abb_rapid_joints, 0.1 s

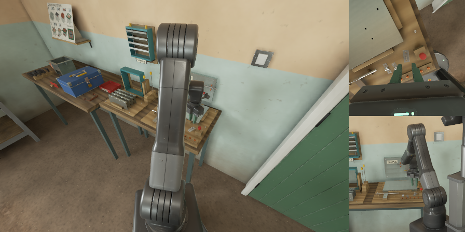R joints 17 42 88 0 51 44, 517 -205 93, 0 1 -100, -87 -48 0, 26. Torso joints 482. Base. Camera -85 -12 698, 73 -10 -68, -13 -99 0
MoveAbsJ [16.7,41.7,87.6,0.4,50.6,44.0], vmax, fine, tool0;
g_MoveTo 26.0;
Set_torso [482.1];
Set_base [0.0,0.0,0.0];

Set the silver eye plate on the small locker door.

MoveAbsJ [16.7,44.1,88.2,0.0,47.4,44.2], vmax, fine, tool0;
